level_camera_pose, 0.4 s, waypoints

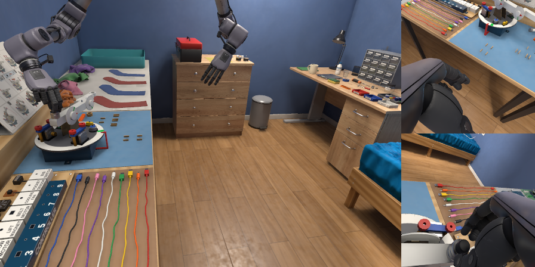R -508 353 827, 3 100 0, 78 -3 -62, 30, tips 15 22 124, 22 67 125, 5 67 125, -12 41 60, -27 38 54. L 58 300 1216, -36 81 47, 40 -32 86, 96, tips 15 12 123, 26 -105 124, 5 -106 125, -16 -106 122, -40 -102 103. Base. Camera 568, 2 46 89, 100 -5 0
R373588457503600500578497438030t500500500i500500500m500500500r500500500l500500500 L514575554464581547540468586096t500500500i500500500m500500500r500500500l500500500 B500500500

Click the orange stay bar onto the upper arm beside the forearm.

R373587457503600500578497438029t500503500i500501500m500501500r500499505l500500504
